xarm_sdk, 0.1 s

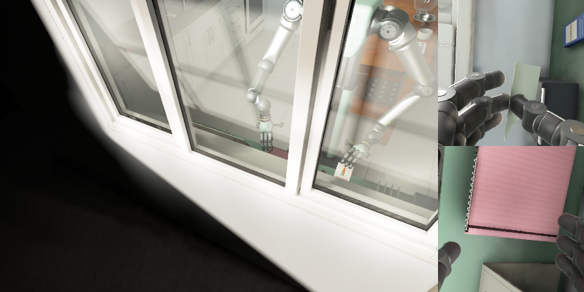R 525 -120 139, 20 28 -94, 90 32 29, 97, tips 0 -61 146, 23 54 147, 0 54 147, -23 54 147. L 457 298 146, 97 -20 -14, -15 0 -99, 0, tips 0 7 141, 23 -15 146, 0 -6 144, -23 -15 146. Base. Camera 1530 461 1365, -49 -48 -72, -61 79 -11
right.set_servo_cartesian([524.7, -120.1, 139.3, 162.8, -11.0, 113.1])
right.set_gripper_position(657)
right.move_thumb(0.0, -61.4, 145.5)
right.move_index(23.0, 53.9, 146.6)
right.move_middle(0.0, 53.7, 146.7)
right.move_ring(-23.0, 53.7, 146.6)
left.set_servo_cartesian([456.7, 298.4, 146.5, -98.1, -2.0, -101.5])
left.set_gripper_position(0)
left.move_thumb(0.0, 7.2, 141.0)
left.move_index(23.0, -14.9, 146.5)
left.move_middle(0.0, -6.4, 143.8)
left.move_ring(-23.0, -14.8, 146.4)
base.move(0.0, 0.0, 0.0)

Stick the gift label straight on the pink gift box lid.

right.set_servo_cartesian([521.5, -159.6, 146.1, 155.2, -12.2, 120.4])
right.set_gripper_position(555)
right.move_thumb(0.0, -55.4, 145.0)
right.move_index(23.0, 42.9, 146.7)
right.move_middle(0.0, 42.8, 146.7)
right.move_ring(-23.0, 42.7, 146.6)
left.set_servo_cartesian([468.2, 245.5, 155.5, -98.0, -3.3, -102.0])
left.move_thumb(0.0, -2.0, 139.1)
left.move_index(23.0, -14.2, 146.4)
left.move_middle(0.0, 1.8, 139.6)
left.move_ring(-23.0, -14.2, 146.3)
base.move(0.0, -0.1, 0.0)
